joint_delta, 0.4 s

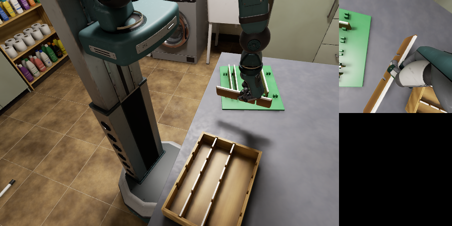R joints -17 46 122 9 25, 401 133 141, -56 9 -82, 82 -10 -57, 0, tips 38 72 101, 21 58 127, 5 40 64. Torso joints 876. Base. Camera 557 -426 671, -45 51 -73, 82 56 -11

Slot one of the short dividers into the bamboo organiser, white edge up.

R625494525492737500t487506496i502493498m500500500 B500500500
